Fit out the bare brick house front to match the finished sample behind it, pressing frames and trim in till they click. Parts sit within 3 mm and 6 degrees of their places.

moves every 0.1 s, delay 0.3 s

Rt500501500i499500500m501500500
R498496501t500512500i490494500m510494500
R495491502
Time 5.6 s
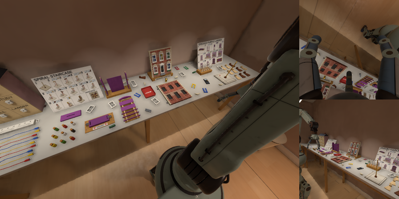C551 R624616336500600500413499451142t500418647i571541647m429541647e564511289

R482496505500502500500t500510499i491495499m509495499
R464509510500503500500t500507499i491495499m509495499
R452518515500503500500t500506500i490495500m510495500
R446521517500504500500t500506500i490494500m510494500
R444523517500505501500t500506500i489494500m511494500
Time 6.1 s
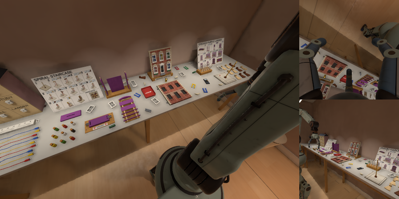C551 R618615337500600500412500453122t500431647i560534647m440534647e562510288

R444523517501504501500t500507500i490494500m510494500
R445523517501504501500t500508500i490494500m510494500
R443524517501505501500t500508500i490494500m510494500
R444523517500504501500t500509500i490494500m510494500
R444523518500504501500t500509500i496497500m504497500
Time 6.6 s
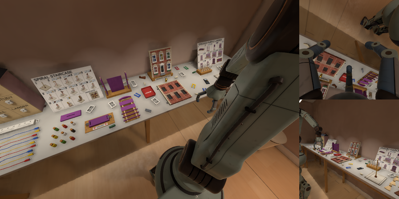C551 R588627347501600499408500460091t500441646i544526647m456526647e553509289

R444524518501505501500t500511500i496497500m504497500
R444524517501505501500t500512500
R443524517501504501500t500504500i492496499m508496499
R443523518501504502500t500514497i478488493m522488493
R444523518500504502500t500506499i493497498m507496498
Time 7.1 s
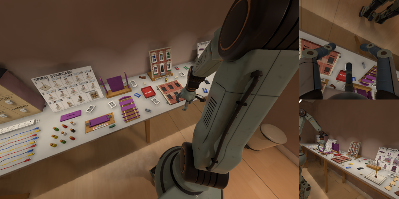C551 R558640356501600499405501468066t500456647i535520647m465520647e547512298

R443524518500504501500t500501500i506503501m494503501
R444523518501505501500t500495502
R444523518501505501500
R446523517501504501500
R449522516500504501500
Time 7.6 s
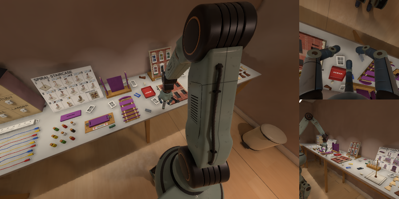C551 R527653365501600499403501475049t500465646i527515645m473515645e535519313

R460519512500503501500
R476516508
R490510504501501502500
R497504502
hold
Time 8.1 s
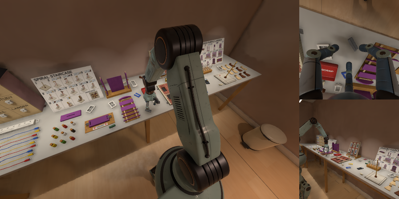C551 R501664373501600499402501482059t500462647i532518646m468518646e521531324

hold
R501502500t500502500i499500501m501500501
R501510498500499500500t500506500i496498501m504498501
R500520497i496498500m504498500
R500528496500499499500t500506500i495497500m505497500
R500530496t500506500i495497500m505497500
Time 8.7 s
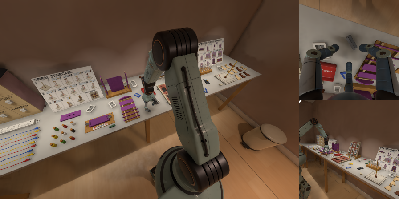C551 R500666374500600500401500483059t500463647i532518646m468518646e519533326

R500523498t500506500i495497500m505497500
R500514499t500506500i495497500m505497500
R500507500t500506500i495497500m505497500
Rt500506500i495497500m505497500
R500500500t500506500i495497500m505497500
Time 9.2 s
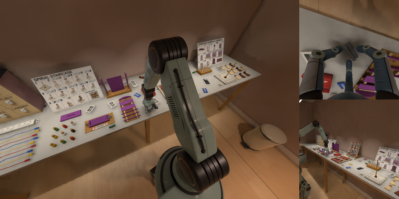C551 R500680372500600500402500482042t500472647i526515647m474515647e516541332

Rt500506500i495497500m505497500
Rt500506500i495497500m505497500
Rt500501499i499500499m505497499
Rm506497499
Rm506497500
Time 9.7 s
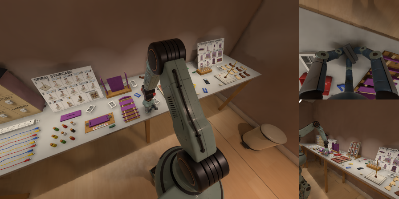C551 R500681372500600500402500482026t500481647i519511647m481511647e516542333

hold
Rt500499500m506497499
R500499500i499500500m507497499
R500493500m507497499
R502485501500501500500t500502499i495498498m505498497
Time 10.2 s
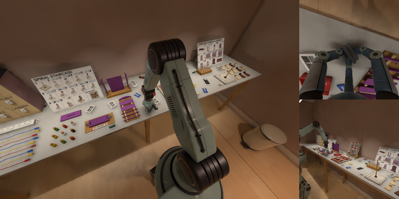C551 R500681372500600500402500482022t500482646i520511647m486507648e516542333

R512476504500510500500t500505498i491495496m508497495
R524472508500521500500t500505498
R536480512501531500500
R544492515501538500500m506499497
R546498517500541500500
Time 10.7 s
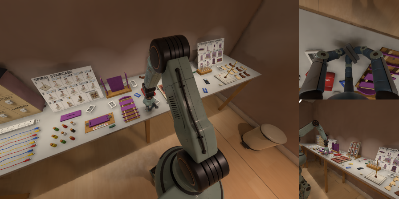C551 R502675373500600500401500488018t500483645i521511647m490503646e518538331

R546499517501541500500
R546500516501541500500
R546500516501541500500
R546500516501540500500
R546500516502540500500
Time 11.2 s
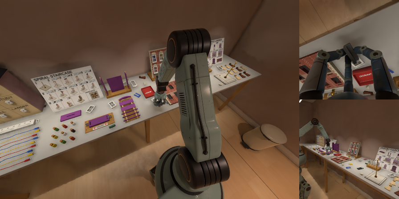C551 R525670381500600501416500555016t500485645i520511647m491502645e532535331

R546500516502540500500
R546500516502540500500
R546500516502541500500
R545500516502540501500
R544500515501539501500
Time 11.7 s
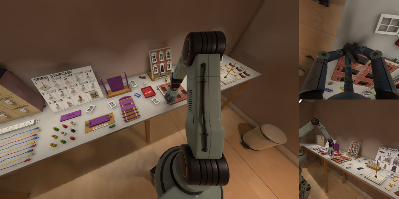C551 R550670390501600503479497598016t500485645i520511647m491502645e545538335

R540501514501535501500
R525507509502522500500
R510512503501509499500
R502508500
hold
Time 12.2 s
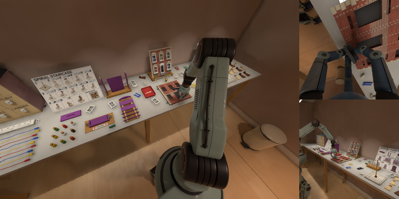C551 R575670398502600504551496586016t500485645i520511647m491502645e558543339

R500500500501500500500
hold
hold
R499504500500500502500
R498507500499501504500
